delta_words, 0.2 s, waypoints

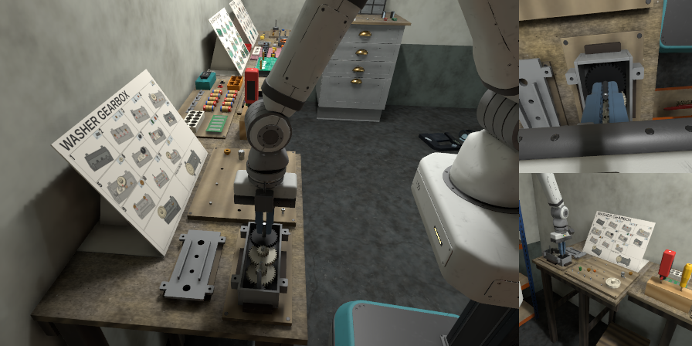R 14 453 466, 0 100 0, 100 0 -9, 7. Base. Camera 517, 1 57 82, 100 -1 0

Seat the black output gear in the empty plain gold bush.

R right 0 open 10 B500500500
